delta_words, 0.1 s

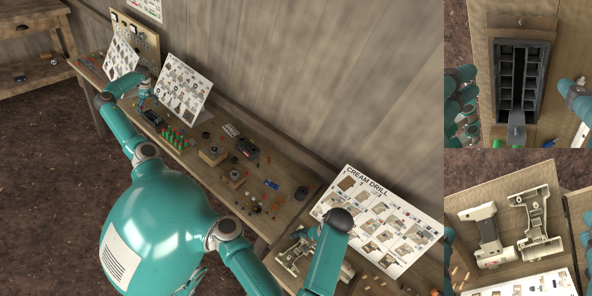R 399 852 338, 0 100 0, -52 0 86, 126, tips 0 -75 146, 12 74 147, -12 74 147. L -321 989 1199, 4 100 -3, 69 0 72, 82, tips 0 50 146, 12 -49 147, -12 -49 147. Base. Camera 1075, 8 73 68, 99 -11 0

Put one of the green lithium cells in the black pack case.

R right 0t500500500 L right 13 up 19 near 12 tipaway 0 close 23t500488500i500512500m500512500 B500500500
